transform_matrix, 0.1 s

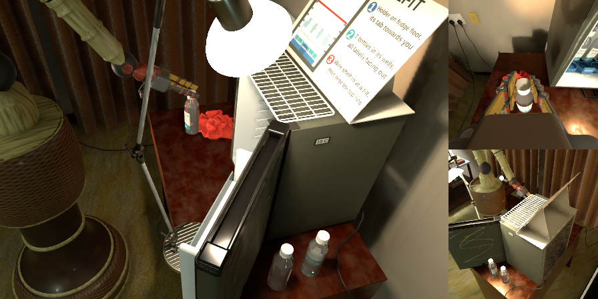R 613 -182 1017, 80 -20 -56, -25 -97 -1, 31. Base. Camera 23 -1123 1780, 46 56 -69, 80 -59 5
matrix: 0.545 -0.247 0.801 0.613 -0.145 -0.969 -0.199 -0.182 0.826 -0.008 -0.564 1.017; gripper: 0.031
base: 0.000 0.000 0.000

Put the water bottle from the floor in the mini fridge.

matrix: 0.539 -0.269 0.798 0.611 -0.154 -0.963 -0.221 -0.237 0.828 -0.004 -0.561 1.023; gripper: 0.020
